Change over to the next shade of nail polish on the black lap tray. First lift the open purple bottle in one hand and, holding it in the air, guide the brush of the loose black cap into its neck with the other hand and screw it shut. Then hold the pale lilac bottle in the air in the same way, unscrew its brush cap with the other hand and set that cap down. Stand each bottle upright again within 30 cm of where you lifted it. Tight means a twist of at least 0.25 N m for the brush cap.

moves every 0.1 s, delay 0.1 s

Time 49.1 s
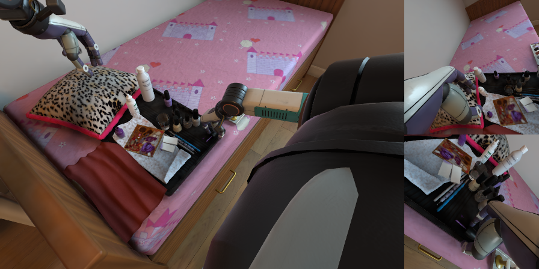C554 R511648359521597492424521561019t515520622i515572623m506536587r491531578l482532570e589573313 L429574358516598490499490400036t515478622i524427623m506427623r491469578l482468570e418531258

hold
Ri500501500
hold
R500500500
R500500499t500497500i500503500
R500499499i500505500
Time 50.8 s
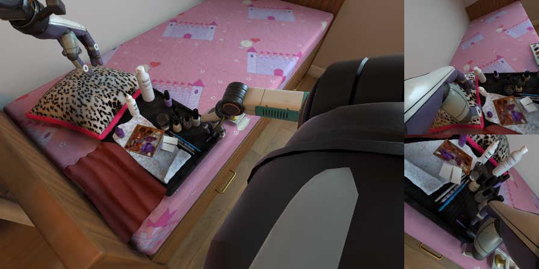C554 R511647359522597491424522561023t515519622i515577623m506536587r491531578l482532570e590572313 L429574358516598490499490401036t515478622i524427623m506427623r491469578l482468570e418531257

Rt500502500i500494500
Rt500503500i500494500
Rt500503500i500493499
Rt500504500i500493499
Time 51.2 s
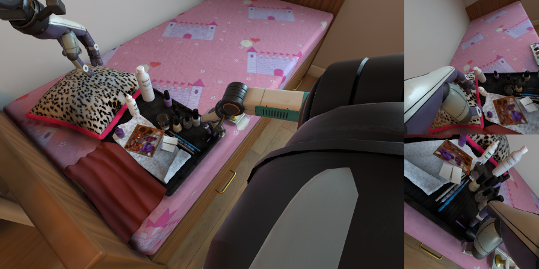C554 R511647359522597491424522561017t515521622i515570623m506536587r491531578l482532570e590572313 L429574358516598490499490401036t515478622i524427623m506427623r491469578l482468570e418531257

Rt500504500
Rt500504500i500499500
Rt500504500i500505501
Rt500504500
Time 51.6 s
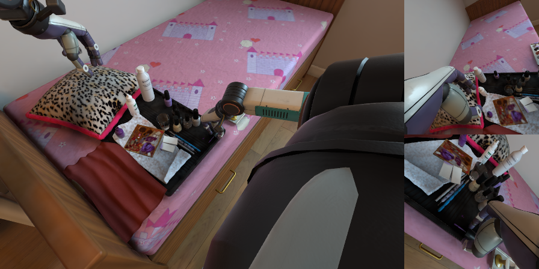C554 R511647359522597491424522561010t515526622i515565622m506536587r491531578l482532570e590572313 L429574358516598490499490401036t515478622i524427623m506427623r491469578l482468570e418531257

Rt500505500
Rt500505500
Rt500505500
Rt500504500
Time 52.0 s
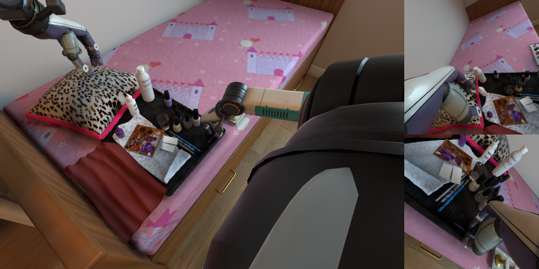C554 R511647359522597491424522561007t515531622i515570623m506536587r491531578l482532570e590572313 L429574358516598490499490401036t515478622i524427623m506427623r491469578l482468570e418531257

Rt500504500
Rt500504500
hold
Rt500502499i500494499
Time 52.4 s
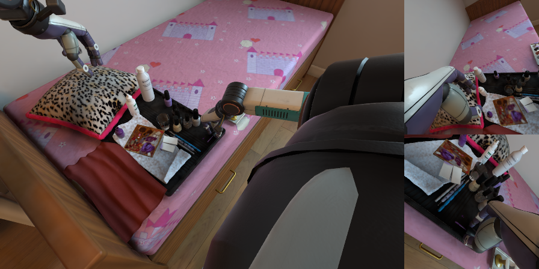C554 R511647359522597491424522561004t515534622i515570623m506536587r491531578l482532570e590572313 L429574358516598490499490401036t515478622i524427623m506427623r491469578l482468570e418531257

Rt501510496i501485498m500499497r500499497l501500498
Rt502518492i503477495m500498496r500499496l502499496
Rt503522490i504476494m500498496r500499496
Rt503523490m500498496r500499496l502499496
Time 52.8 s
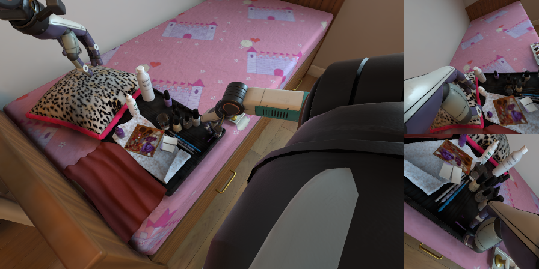C554 R511647359522597491424522561001t515535622i515565623m506535585r491531576l482532568e590572313 L429574358516598490499490401036t515478622i524427623m506427623r491469578l482468570e418531257

Rt502524489m500498496r500499496l502500496
Rm501499496r500499496l501499496
Rm501499496r500499496l501499496
Rt503522490m500499496r500499496l500499496
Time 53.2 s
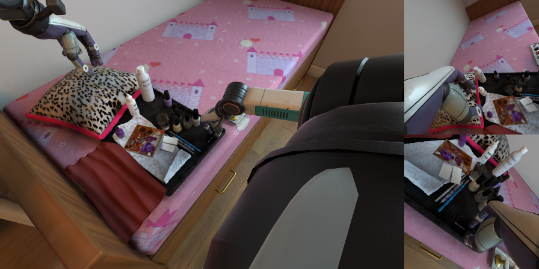C554 R511647359522597491424522561000t515535622i517565623m506533580r492529572l484531563e590572313 L429574358516598490499490401036t515478622i524427623m506427623r491469578l482468570e418531257

Rm500499496r500499496
Rm500499496r500499496
Rt504522490m500499496r500499496l500501499
hold
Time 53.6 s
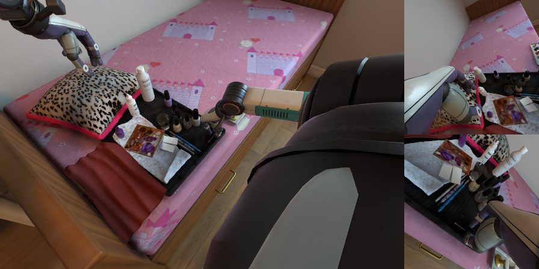C554 R511647359522597491424522561000t515535622i517565623m507532575r492528568l483530559e590572313 L429574358516598490499490401036t515478622i524427623m506427623r491469578l482468570e418531257

Rm500500497r500500497l500501499
hold
hold
Rm500501498r500501498l501500500
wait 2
R501493500
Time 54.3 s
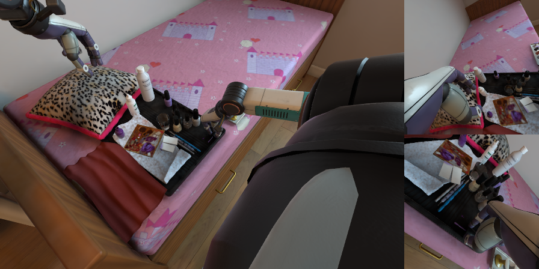C554 R511647359522597491424522561000t515535622i517565623m507532570r492528565l483531557e590572313 L429574358516598490499490401036t515478622i524427623m506427623r491469578l482468570e418531257

R501486500 L500501500e499496498
R500478500t504523490r500501498 L501501499e499496500
R499471499 L500501499e499497499
R499463499500500499500 L500502499e499498499
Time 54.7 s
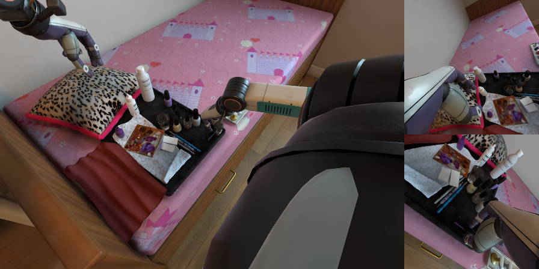C554 R511642359521597491424522561000t516535622i517565623m507533570r492529565l483531557e592569313 L430574358516598490499490401036t515478622i524427623m506427623r491469578l482468570e418530257

R497459499501500499500 L500502499
R489459498505497498500 L501502500
R481463497510494496500
R475474497513493495500 L501501500
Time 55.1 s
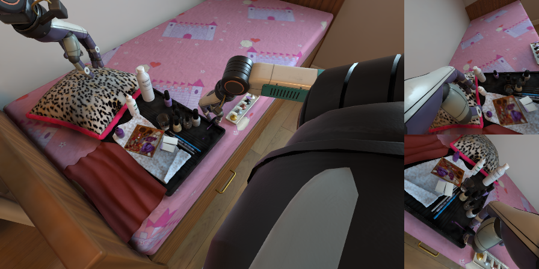C554 R509625358523597495423521561000t516535622i517565623m507533570r493529564l483531557e593563317 L430575358516598490499490401036t515478622i524427623m506427623r491469578l482468570e418530257

R473486496514493494500 L501502499
R472492496515493494500 L500503499
R472493496515492495500 L500502499
R473493496515492495500 L501502499
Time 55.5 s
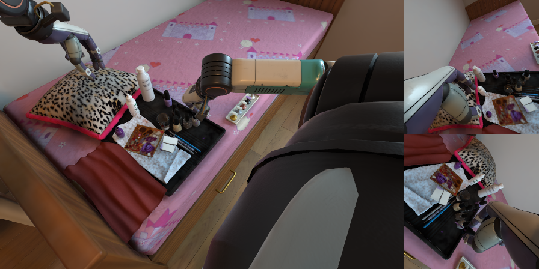C554 R498617357531593519419516556000t516535622i517565623m507533570r493529564l483531557e585561327 L430576358516598490499490401036t515478622i524427623m506427623r491469578l482468570e418530257

R473494496515492495500 L501502499
R472494495515492495500 L500503500
R472494495515492495500 L500503500
R472494496515492495500 L501503499
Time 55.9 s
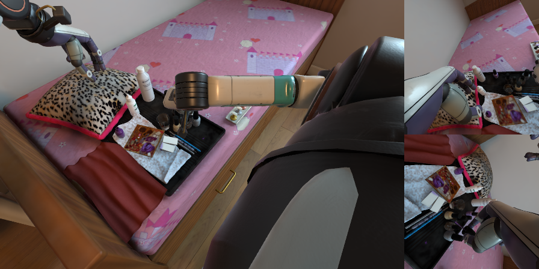C554 R485613357534583544413510549000t516535622i517565623m507533570r493529564l483531557e572572329 L430578358516598490499490400036t515478622i524427623m506427623r491469578l482468570e418531257

R472494496515492495500 L501502499
R473494496515492495500 L501503499
R473495496515492494500 L501503499
R473495496515492494500 L501503499
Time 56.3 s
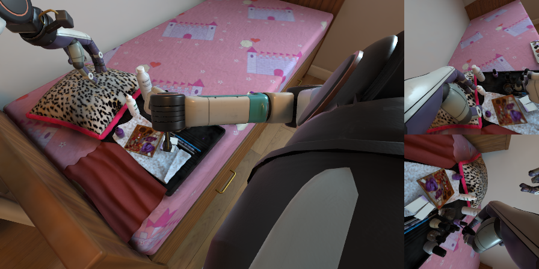C554 R473610356534567566409507540000t516535622i517565623m507533570r493529564l483531557e560582328 L430579358516598490499490401036t515478622i524427623m506427623r491469578l482468570e417532257

R473495497515492495500 L501503500
R474495497515492495500 L501503500
R474495497515492495500 L501503499
R473495497515491495500 L500503499
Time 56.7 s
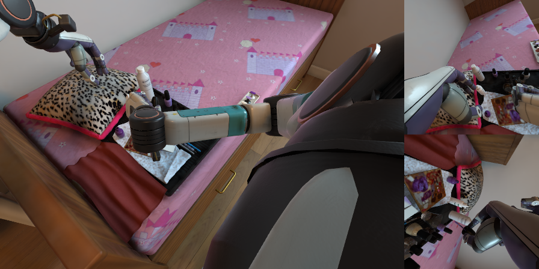C554 R461607355530547583405507531000t516535622i517565623m507533570r493529564l483531557e548587327 L431581358516598490499490401036t515478622i524427623m506427623r491469578l482468570e417533256

R473495497515492495500 L501503499
R474495497515492495500 L502502500
R474495497515492495500 L501502500
R474495498515492495500 L500502499
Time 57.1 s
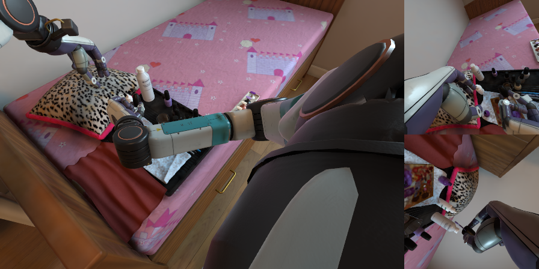C554 R448604354522524595403509521000t516535622i517565623m507533570r493529564l483531557e540589326 L431582357516598490499490401036t515478622i524427623m506427623r491469578l482468570e417534256

R475496498515492494500 L500502499
R477496498514492495500
R480496498511493496500 L501501500
R489497499506496498500
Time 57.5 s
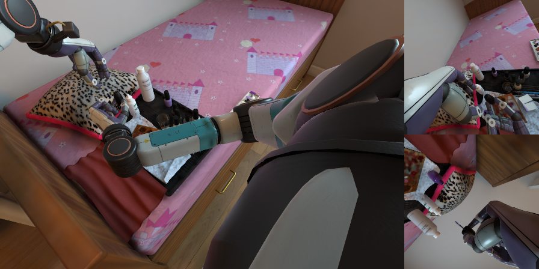C554 R437602354512500599402514512000t516535622i517564623m507533570r493529564l483531557e532590326 L431583357516598490499490401036t515478622i524427623m506427623r491469578l482468570e417534256

hold
hold
R501500500500500500500
L500501499501500500500
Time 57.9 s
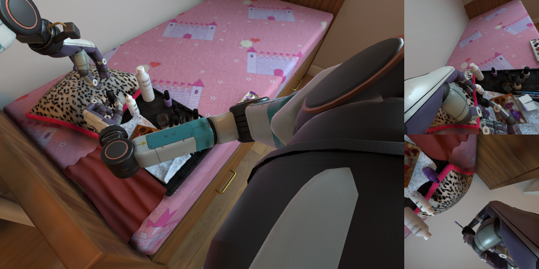C554 R433601353508494600402515509000t516535622i517564623m507533570r493529564l483531557e531590327 L431584357516598490499490401036t515478622i524427623m506427623r491469578l482468570e417534256

L501508500502500498500
L501516500502499497500
L500520500502499497500
L501519499501500497500
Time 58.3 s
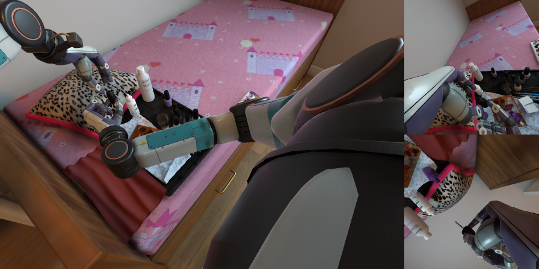C554 R434601353508494599402515509000t516535622i517564623m507533570r493529564l483531557e531590326 L431588357519598493500492400036t515478622i524427623m506427623r491469578l482468570e417537255

L503518499501500498500
Rt504523490 L504516499
L502509499
hold
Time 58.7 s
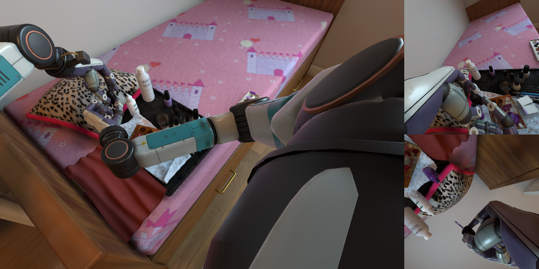C554 R434601353508494599402515509000t517535622i517565623m507533570r493529564l483531557e531590326 L432596357521598494500494400036t515478622i524427623m506427623r491469578l482468570e417543254

L500500500
hold
Lt500497500m500502500
Lt500494500i500504500m500505500
hold
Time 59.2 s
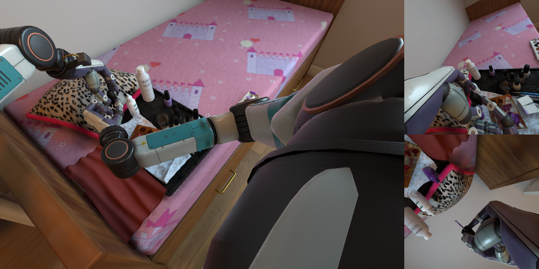C554 R434601353508494599402515509000t518536622i517565623m507533570r493529564l483531557e531590327 L432596357521598494500494400036t515478622i524427623m506428623r491469578l482468570e418543254

Lt500495500m500505500
Lt500495500i500504500m500505500
Lm500505500
Lt500495500i500504500m500505500
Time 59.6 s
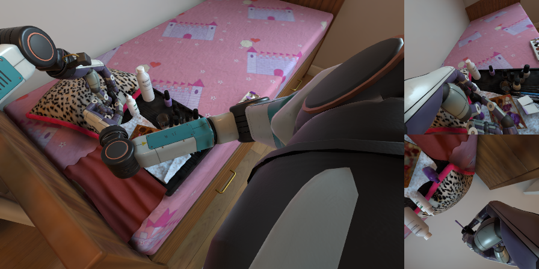C554 R434601354508494599402515509000t518536622i517565623m507533570r493529564l483531557e531590327 L432596357521598494500494400024t515472622i524432623m506434623r491469578l482468570e418543255

Lt500501500i500504500m500505500
Li500504500m500505500
Li500504500m500500499
Li500504499
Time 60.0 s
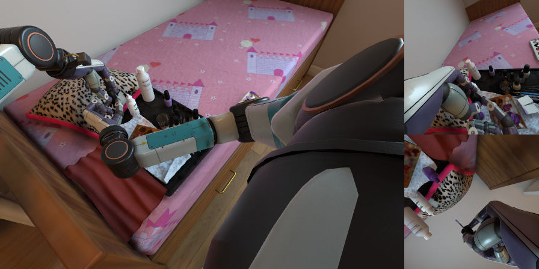C554 R434601354508494599402515509000t518536622i517565623m507533570r493529564l483531557e531590327 L432596357521598494500494400019t515471623i524436623m506439623r491469578l482468570e418543255

Li500505499
Lt500493498i500502499m500504499r500500499
Rt501522490 Lt501487496i499503499m500507498r500501496l501500497
Lt501489497m500505499l502501496
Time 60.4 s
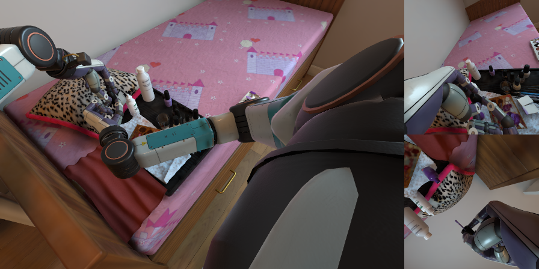C554 R434601353508494599402515509000t518536622i517565623m507533570r493529564l483531557e531590327 L432596357521598494500494400018t515472622i524439622m506439622r491469578l482468570e418543255

Li499504499m500504499r500501496
Lt501489497i499506499m500506498r500501496l502501496
Lt501487496i499507499m499507498r500501496l501501496
Lr500501496
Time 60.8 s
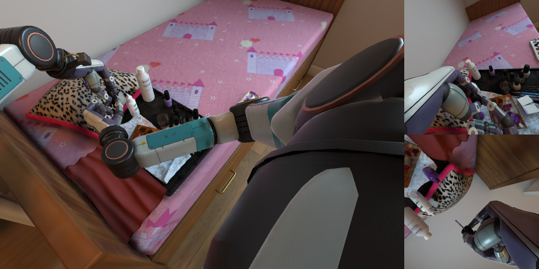C554 R434601353508494599402515509000t518536622i517564623m507533570r493529564l483531557e531590327 L432596357521598494500494400016t515470622i524438622m507440623r492470574l483469566e418543255

Lr500501496l501500496
Lr500501496
hold
Lm500506497r500501496l500500498
hold
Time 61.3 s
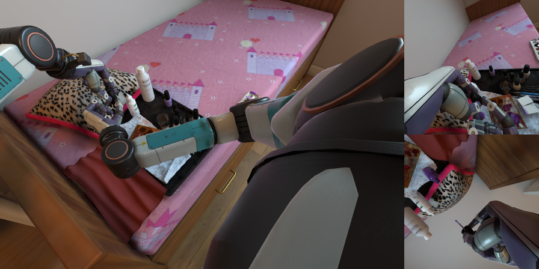C554 R434601353508494600402515509000t518536622i517565623m507533570r493529564l483531557e531590327 L432596357521598494500494400015t515470622i524439623m506441623r492472569l483470560e418543255

Lr500500496l500500498
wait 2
Rt500512496i501489498r500500499 Lr500500497l501499499
Rt499500500i500501500r500500499
Rt500499500r499500500
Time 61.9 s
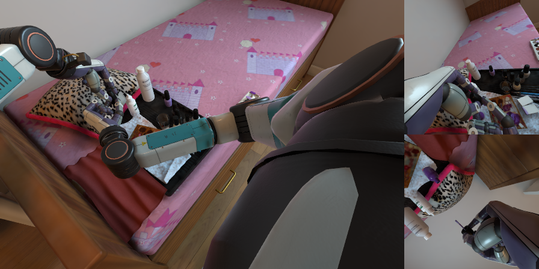C554 R434601353508494600402515509000t518535622i517565623m507533570r493529564l483531557e531590327 L432596357521598494500494400015t515470622i524439623m506441622r492472565l483469557e418543255

Ri500501500r499500500
Rt500500499r500500499
Rt500499499i500501500r500500499
Rt500495499i500504500m500500501r500500501l500500501
Rt498489500i499509500m500502505r500500503l500500502
Rt498488501i499510500m500501510r499501509l499500508
